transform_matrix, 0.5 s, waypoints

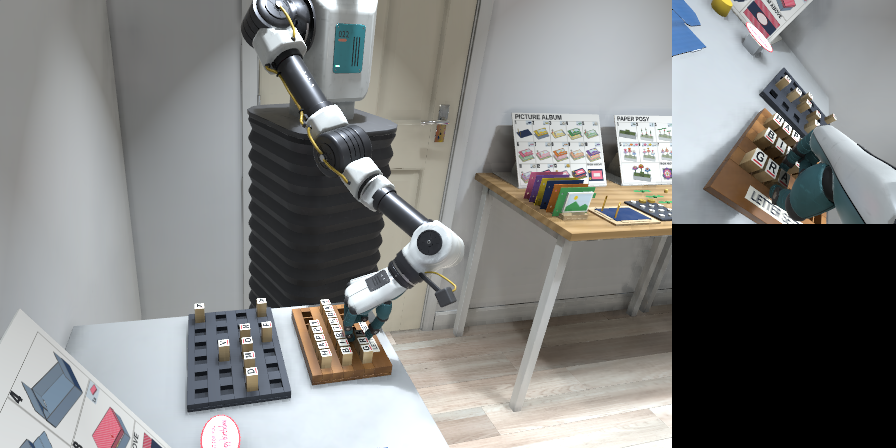R 482 -231 28, -18 1 -98, -34 -94 5, 6, tips 15 32 124, 16 62 125, 7 45 63, -10 43 56, -22 42 51. Base. Camera 1031 -716 578, -73 55 -41, 57 82 7
matrix: 0.924 -0.337 -0.181 0.482 -0.340 -0.940 0.015 -0.231 -0.175 0.048 -0.983 0.028; gripper: 0.006; thumb: 0.015 0.032 0.124; index: 0.016 0.062 0.125; middle: 0.007 0.045 0.063; ring: -0.010 0.043 0.056; little: -0.022 0.042 0.051
base: 0.000 0.000 0.000

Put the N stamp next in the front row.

matrix: 0.924 -0.336 -0.180 0.482 -0.339 -0.941 0.015 -0.229 -0.174 0.047 -0.984 0.034; gripper: 0.013; thumb: 0.015 0.027 0.124; index: 0.016 0.067 0.125; middle: 0.007 0.044 0.068; ring: -0.010 0.043 0.059; little: -0.021 0.040 0.054
